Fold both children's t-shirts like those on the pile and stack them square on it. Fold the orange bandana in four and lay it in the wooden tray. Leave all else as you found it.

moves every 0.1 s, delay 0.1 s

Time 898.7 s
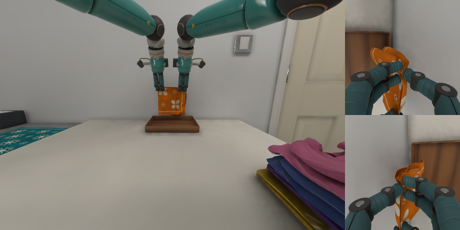C511 R514502398498583556498556417000t500494643i512508645m488507645e553464302 L490502399505583556500444583000t500508643i512493645m488492645e448456302 E500511

hold
hold
hold
hold
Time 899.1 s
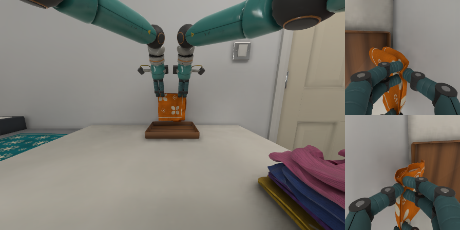C510 R514502398498583556498556417000t500494643i512508645m488507645e553464302 L490502399505583556500444583000t500508643i512493645m488492645e448456302 E500510

hold
hold
hold
R502504501 L497504501
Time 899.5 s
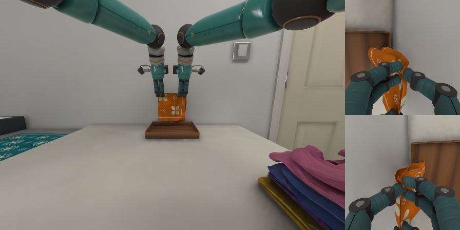C510 R514502398498583556498556417000t500494643i512508645m488507645e553464302 L490502399505583556500444583000t500508643i512493645m488492645e448456302 E500510

R501507502 L497507502500499501500
R501509502 L497509502
R502509501 L497509502
R502510501 L497510502
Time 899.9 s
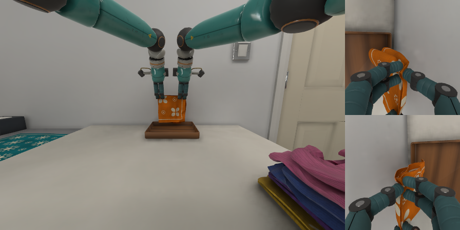C510 R513505399498583556498556417000t500494643i512508645m488507645e552465302 L490505399504583556500444583000t500508643i512493645m488492645e449458302 E500510

R502510501 L497510501
R502511501500501501500 L497510501
R502511500 L497510500
R502510496 L498510497
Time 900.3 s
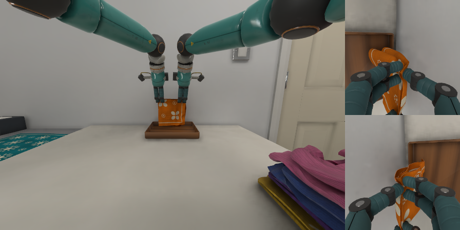C510 R513510399497583556497556417000t500494643i512508645m488507645e553468302 L490510400504583556500444583000t500508643i512493645m488492645e448460303 E500510

R502510493 L497510493
R502509490 L497510490
R502509488 L498509488
R502508486 L498508487499499500500
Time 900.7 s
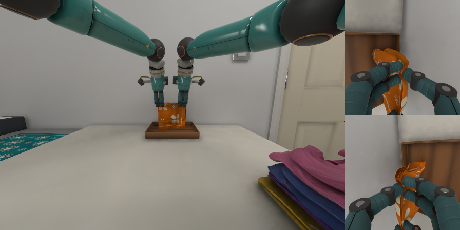C510 R513513396497583556497556417000t500494643i512508645m488507645e557470303 L489514396504583556500444583000t500508643i512493645m488492645e444460303 E500510

R502507486 L497507487
R502507486 L498506487
R502507487 L498506488e489493498
R502507489 L498507489499500500500
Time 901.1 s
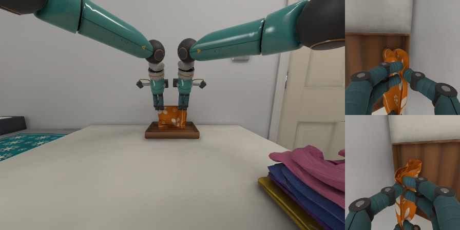C510 R513516390497583556497556417000t500494643i512508645m488507645e565472303 L490517391503583556500444583000t500508643i512493645m488492645e438459303 E500510

R502508490499500500500 L498507489
R501509490498500500500 L497508491
R501508491 L497508492499499500500
R502507493499501500500 L498508493
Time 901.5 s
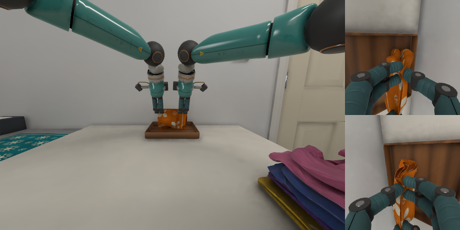C510 R513520385497583555498555417000t500494643i512508645m488507645e569474302 L489520386503583555500445583000t500508643i512493645m488492645e434457302 E500510

R502506494 L498507494499500500500
R502504496 L498504496
hold
hold
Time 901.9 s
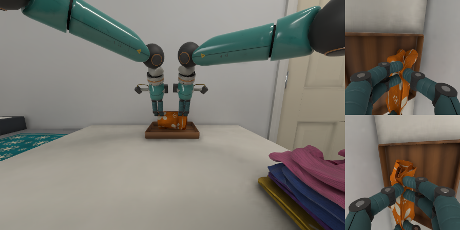C510 R513522384497584555497555416000t500494643i512508645m488507645e570475302 L489522384504584555500445584000t500508643i512493645m488492645e433457302 E500510

hold
hold
hold
R501494500498500500500 L498494500498499500500
R501487499497500500500 L498487500497499500500
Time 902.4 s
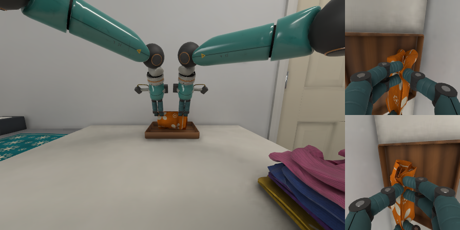C510 R513521384497584554497554416000t500494643i512508645m488507645e570475302 L489522384504584554500446584000t500508643i512493645m488492645e433457302 E500510

R502484498497500500500 L498483499497500500500
R502483498497501500500 L498483498497500500500
R501482498496501500500 L498482498496499500500
R501482497495500500500 L497481497496499500500
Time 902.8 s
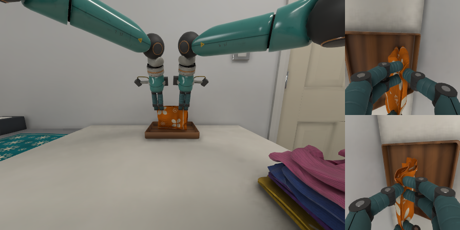C510 R513513383497587549497549413000t500494643i512508645m488507645e568470302 L489513383504587549500451587000t500508643i512493645m488492645e434454302 E500510

R502479494494500500500 L498479495494500500500
R501477492493500500500 L498477493493500500500
R502477489492500500500 L499477489492500500500
R502479485491500500500 L498479485491499500500
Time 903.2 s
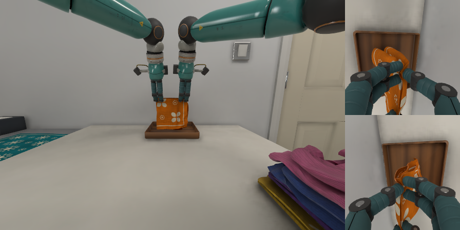C510 R513505380497591542498542409000t500494643i512508645m488507645e566465302 L489505380504591542500458591000t500508643i512493645m488492645e436451301 E500510

R502486482491501499500 L498486482491499500500
R501494479491500499500 L498494479491500501500
R501499474491500500500 L498499475491500500500
R502500471491500500500 L499500472491500500500
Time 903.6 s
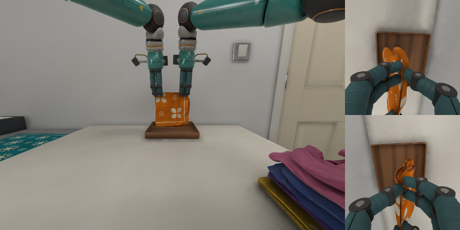C510 R513501371497595530498530405000t500494643i512508645m488507645e565461302 L489501372503595530501470596000t500508643i512493645m488492645e436448300 E500510

R501500471491500500500 L499500471491500500500
R501500472492501500500 L499500472492499500500
R501501474494501500500 L499501475494499500500
R501504477495500500500 L499503477495500500500
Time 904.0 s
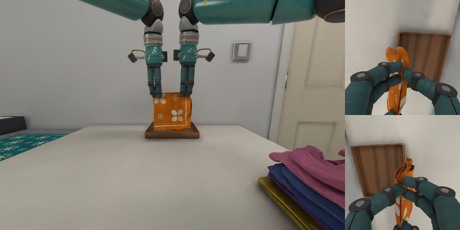C510 R513501359497598519498519402000t500494643i512508645m488507645e570462301 L489501359503598518500482598000t500508643i512493645m488492645e431446299 E500510

R501507480496500500500 L499506480496500500500e490495496
R501509482497500500500 L499509482497500500500e492497498
R501509483497500500500 L499509484497500500500
R500510485497500500500 L499510485497500500500
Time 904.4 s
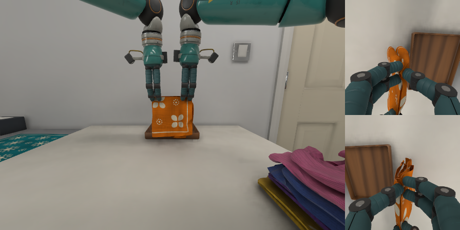C510 R513504350496599514498514401000t500494643i512508645m488507645e574464301 L489504351503599514501486599000t500508643i512493645m488492645e427445298 E500510

R500511486497500500500 L499512486497500500500
R500510488 L499510488
R501506493 L499506493
R501502497499500500500
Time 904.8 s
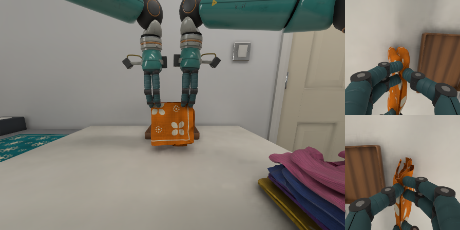C510 R513509345496599511498511401000t500494643i512508645m488507645e577466300 L489509345503599511501489599000t500508643i512493645m488492645e424446298 E500510

hold
hold
hold
R500506502 L499506502
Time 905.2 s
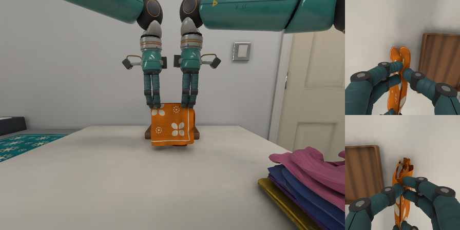C510 R513509345496599511498510401000t500494643i512508645m488507645e577467300 L489509345503599511501489599000t500508643i512493645m488492645e424446298 E500510

R500511505 L499512505
R500513508 L498513508
R501510511 L498510510
R501508515501500500500 L499507514501499500500
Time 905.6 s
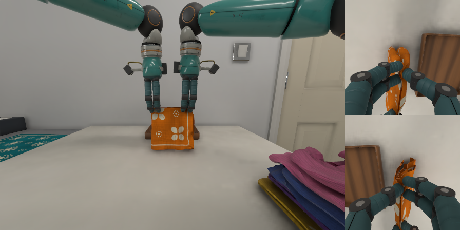C510 R513513348496599510498510401000t500494643i512508645m488507645e576469301 L489514348503599511501489599000t500508643i512493645m488492645e425450299 E500510

R501506519502501500500 L499506519502499500500
R501506523502501500500 L498506524502500500500
R501506526503500500500 L498505527502500501500
R501506527504500500500 L498505527504500501500
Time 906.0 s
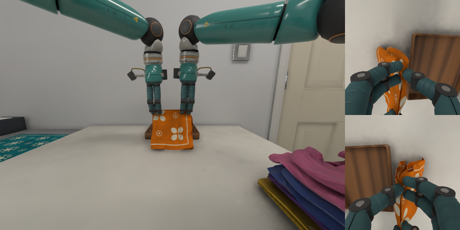C510 R513516358496599513498513401000t500494643i512508645m488507645e571470302 L489516358503599513501487599000t500508643i512493645m488492645e431453301 E500510

R501506526504500499500 L498506525505500500500
R501506524504500499500 L498506523505500500500
R501505522505500500500 L497505522504500500500
R501505519505501500500 L498505520504500501500
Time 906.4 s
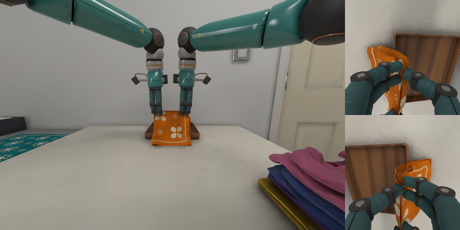C510 R513519368496598519498519402000t500494643i512508645m488507645e565470302 L489519369504598519501481598000t500508643i512493645m488492645e437457302 E500510

R502505517504501500500 L498505518504500501500
R502504516503500500500 L498504516504499500500
R502503513503500500500 L498503513503499500500
R501502508 L497502508
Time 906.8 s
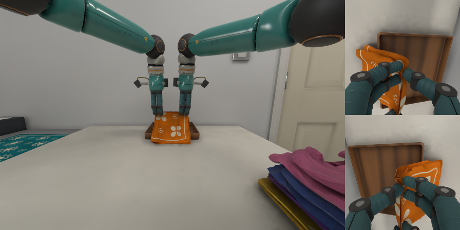C510 R513520375496597524498524403000t500494643i512508645m488507645e561471302 L489520375503597523500477597000t500508643i512493645m488492645e441459303 E500510

R502501503
hold
hold
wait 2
R502502503501501499500 L498502504502500500500
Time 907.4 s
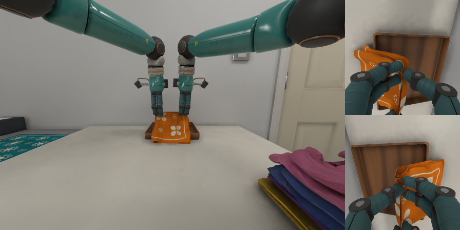C510 R513521376496597524498524403000t500494643i512508645m488507645e560471302 L489521376503597524500476597000t500508643i512493645m488492645e442460303 E500510

R502504507502501499500 L498504507503500500500
R502506509503500500500 L498505508503500500500
R503506509503500500500 L498505509503500501500
R503507509504500500500 L498506510504499501500
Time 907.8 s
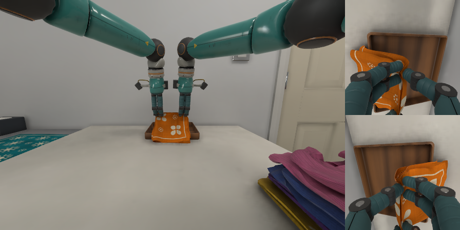C510 R513522378497596527498527404000t500494643i512508645m488507645e559471302 L489522378504596527501473596000t500508643i512493645m488492645e442461303 E500510

R502508511504500500500 L498507511504499500500
R503509512505501500500 L498508512504500500500
R502509513505501500500 L498509513505500500500
R502510514505501500500 L498510514506500501500
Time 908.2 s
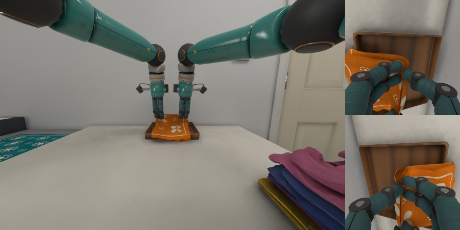C510 R514525383497594533498533405000t500494643i512508645m488507645e558473302 L490525383504595532501468595000t500508643i512493645m488492645e445464303 E500510

R502510514506501500500 L497510514506500501500
R502511514506500500500 L497510514506499500500
R503511514506500499500 L498511514506499500500
R503511514505501499500 L498511514506500500500
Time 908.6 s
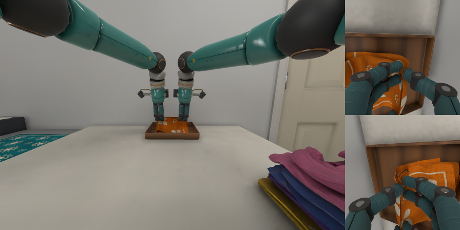C510 R514530389497591541498541409000t500494643i512508645m488507645e555477302 L490530390503591541500459591000t500508643i512493645m488492645e448469303 E500510

R502510513505501500500 L497509514505500500500
R502509512505500500500 L497508512505500500500
R502509511505500500500 L497508511505500501500
R502508510504501500500 L497507511504499501500
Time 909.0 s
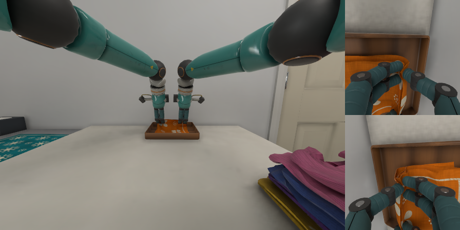C510 R514534395497588547498547412000t500494643i512508645m488507645e551479302 L490534395504588547500453588000t500508643i512493645m488492645e451473303 E500510

R503507509504501500500 L497507510504499500500
R503506509 L497506509504500500500
R502506508503500500500 L497505507503500500500
R502503505 L496503505
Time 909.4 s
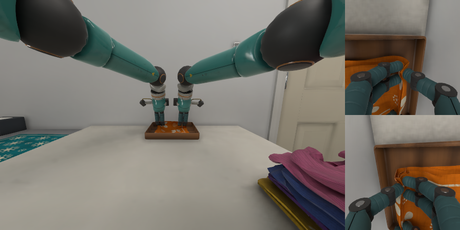C510 R514537398497586551497551414000t500494643i512508645m488507645e548481301 L490537399504586552500448586000t500508643i512493645m488492645e454476302 E500510

L498501502
hold
R503500500500501499500
hold
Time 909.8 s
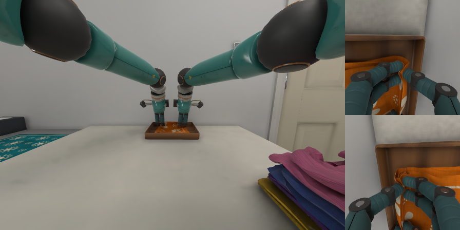C510 R514537399497585553498553415000t500494643i512508645m488507645e547481301 L490538400504585553500447585000t500508643i512493645m488492645e456477302 E500510

hold
R502500499499501500500 L497500499
R502500497 L497500497499499501500
R502500496498500500500 L497499496498499501500
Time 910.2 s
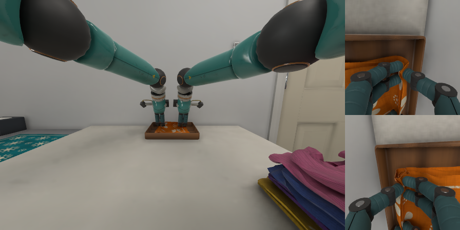C510 R514537399498585552497552415000t500494643i512508645m488507645e548481301 L490538399504585552500448585000t500508643i512493645m488492645e454476302 E500510

R504501495497500500500 L498500495497500500500
R503501493497500500500 L497500494497500500500
R502501492496500500500 L497500493496499500500
R502500492496501500500 L497500493496499500500
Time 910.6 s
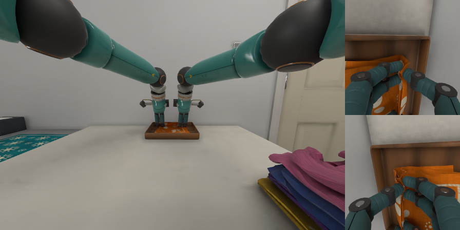C510 R514538397497587550498549413000t500494643i512508645m488507645e550481301 L490538397503587549501451587000t500508643i512493645m488492645e453475303 E500510

R502500493497501500500 L497500493497500500500
R503501493497500500500 L497500493497500500500
R502500493497500500500 L497500494497499500500
R503500495497501500500 L497500495497499500500
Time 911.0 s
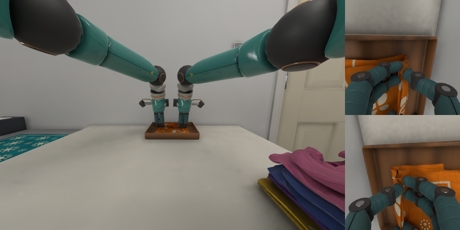C510 R514538393497589545498545411000t500494643i512508645m488507645e552481302 L490538393504589545500455589000t500508643i512493645m488492645e451474303 E500510

R503500496 L497500496
R502500498499500500500 L497500498499500500500
hold
hold
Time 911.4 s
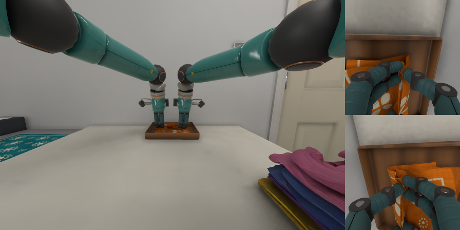C510 R514538391497590543497543410000t500494643i512508645m488507645e553480302 L490538392504590543500457590000t500508643i512493645m488492645e450473303 E500510

hold
R502500502 L497500502
R502501504502501499500 L497501505502499501500
R503501507503501499500 L498501506503499501500
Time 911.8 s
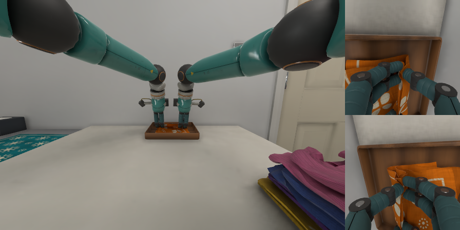C510 R514538392497590543497543410000t500494643i512508645m488507645e552480302 L490538392504590543500457590000t500508643i512493645m488492645e450474303 E500510

R503500508503500500500 L497500507503500500500
R502500508504500500500 L497500509504500500500
R502501509504501500500 L497501510505500500500
R502501509504501500500 L497501509504499500500
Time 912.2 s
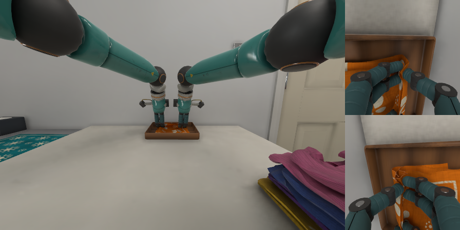C510 R514538395497588548498548412000t500494643i512508645m488507645e551481302 L490538395504588548500452588000t500508643i512493645m488492645e452475303 E500510

R502500508504500500500 L497500508504499500500
R503500507503500500500 L497500507
R503500506503501500500 L497500506503500501500
L497500504
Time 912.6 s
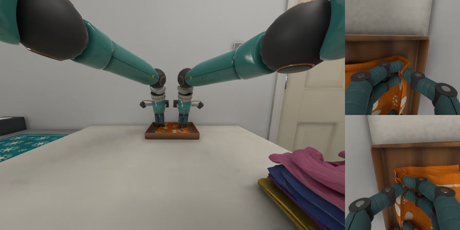C510 R514538398497585552497552415000t500494643i512508645m488507645e549482301 L490538399504585552500448585000t500508643i512493645m488492645e454477302 E500510

R502501501
L497499501
hold
Ri500491497 Lt500490496i500508497m500508497
R503499501t500507497i500494498m500493497 Lt500492497i500506498m500507498
Rt500499500i500500501m500501500 L497499501t500493497i500505498m500506498
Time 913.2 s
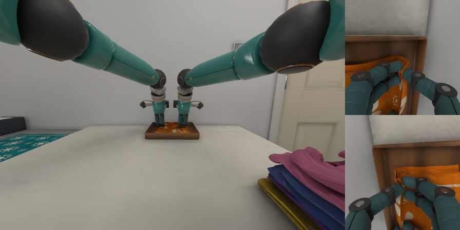C510 R514538399497585553497553415000t500494643i512508645m488507645e549482301 L490538399503585553501447585000t500508644i512493645m488492645e454477302 E500510

R503499501501500500500t500493502i500504501m500505501 L497498501t500496498i500503498m500504498
R503499501t500491502i500507501m500507501 L497498501501499500500t500503500i500497500m500498500
R500498501t500491502i500507501m500507501 L499498501t500507501i500493501m500494501
L500498501501500499500t500508502m500493502
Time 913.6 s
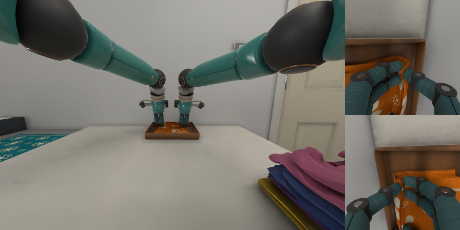C510 R515538399497584554497554416009t500487645i512512646m488512646e550482301 L489538399503584553500446584001t500509644i512491645m488491645e453476303 E500510

R499498500501500500500t500496500i500504500m500504500 L500497501t500508502i500493501m500493501
R500498501i500503500m500503500 L500498501501500500500i500495501m500495501
R500498503502500500500 L501498502502500500500t500503500m500497500
R499498504503500500500t500499500i500502500m500502500 L501498504503500500500t500502500i500497500m500498500
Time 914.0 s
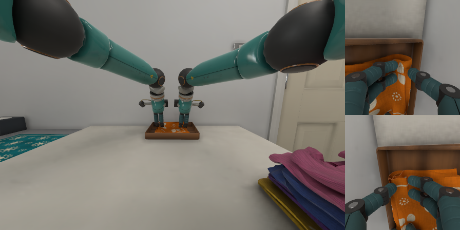C510 R515537399498584554497554416018t500482645i512517647m488517646e551481301 L489537400503584555500445584016t500517646i512484647m488484647e452475303 E500510

R500498506504500500500t500499500 L500498506504500500500
R500498507504500500500t500498500 L500498507504501500500t500502500m500498500
R500498506504500500500i500501500m500501500 L500498506503500500500i500499500
R500497505504500500500 L501497505503500500500
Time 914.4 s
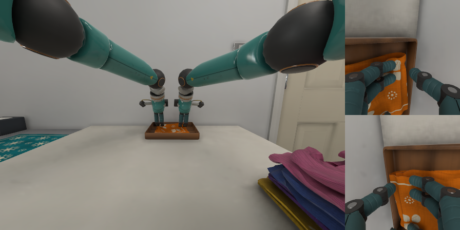C510 R515536402498580559497559420021t500480645i512518647m488518647e550482301 L489536403504580559500441581021t500520646i512481647m488482647e453476303 E500510

R501495503 L501495503
R500493501i500501500m500501500 L499492502501500500500i500499500
R500490501 L499490501
R500489500 L500489500
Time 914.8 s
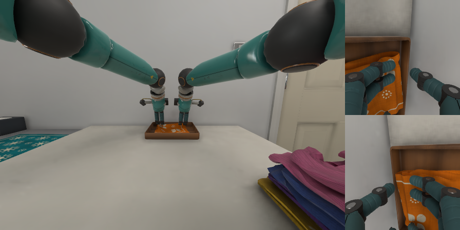C510 R515533403498579562497562421023t500480645i512519647m488519647e551480302 L489533404503579561500439579022t500520646i512481647m488481647e452474303 E500510

R500488499499500500500 L501488499499500500500
R500487499497500500500t500499500i500501500m500501500 L500487499498500500500t500501500i500499500m500499500
R500486497496500500500 L499486497497500500500
R499485494496500500500i500501500m500501500 L500486494496500500500t500502500i500499500m500498500
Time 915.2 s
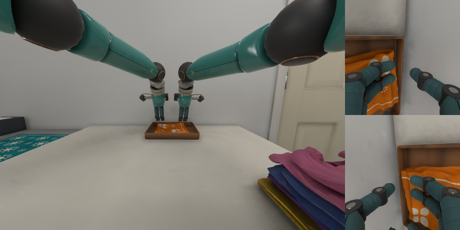C510 R515529403498580560497560420023t500479645i512520647m488520647e550478302 L489528404503580560500440580023t500520646i512480647m488481647e452472303 E500510

R500484491496500500500t500499500 L500484491495500500500t500501500
R501483491496500500500 L500483491496500500500
R501489494 L500490494497500500500
L500497498
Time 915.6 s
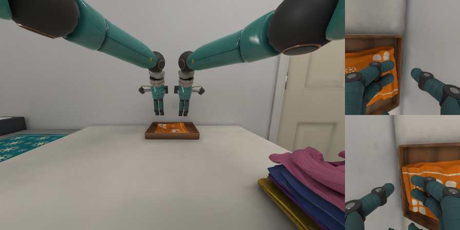C510 R515521400497583555497555417025t500478645i512521647m488521647e552473302 L489521400503583555500445583026t500522646i512479647m488479647e450467303 E500510

hold
hold
hold
hold
hold
